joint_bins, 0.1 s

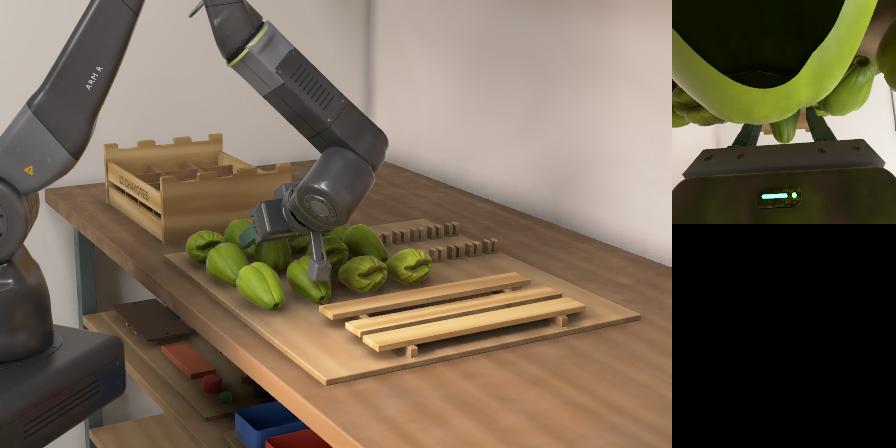R joints 60 41 93 54 83 41, 362 -245 58, 53 68 -50, -79 62 -1, 62. Torso joints 381. Camera -1004 -939 505, 88 38 -27, 40 -92 1

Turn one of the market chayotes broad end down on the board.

128 128 128 128 128 128 151 128
